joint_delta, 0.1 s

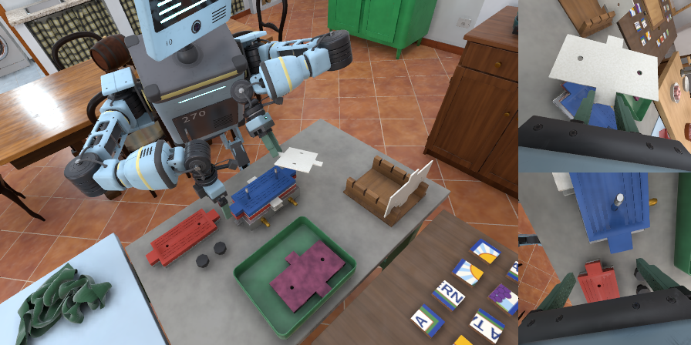R joints 117 28 -87 103 89 -92 -30, 488 -95 103, 1 0 -100, 97 25 1, 110. L joints 136 33 -98 136 63 -98 -19, 458 134 191, 66 15 -74, 67 -55 49, 35. Torso joints 392. Base. Camera 1068 -92 810, -66 17 -73, 39 91 -14

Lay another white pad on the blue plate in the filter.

R494592496541497506449500 L517408484487536496379490 T499 B500500500
